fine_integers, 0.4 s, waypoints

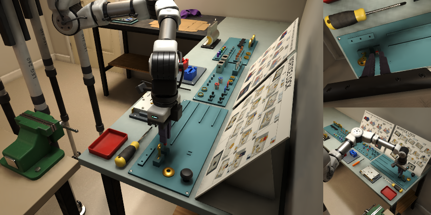R 744 -237 65, 0 -1 -100, 3 100 -1, 13. Camera 967 -723 529, -36 75 -56, 91 42 -2
74355,-23727,6501,477,31378,-86,1256

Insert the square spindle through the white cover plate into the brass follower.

74352,-23723,4225,487,31380,-81,1256
